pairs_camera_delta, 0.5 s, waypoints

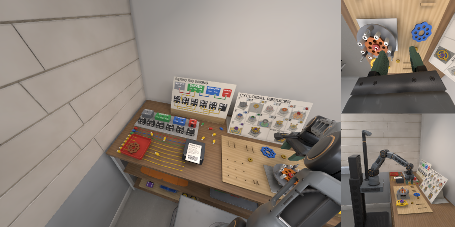R 584 193 577, 0 74 67, 11 -66 74, 51. Base. Head 18 42. Camera 697, 0 -74 -67

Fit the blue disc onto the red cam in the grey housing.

position x=+0 y=+3 z=+117 rotation rx=+0.1 ry=-7.0 rz=-6.1 grip=+35 | base forward=+0 left=+0 turn_left=+0.0
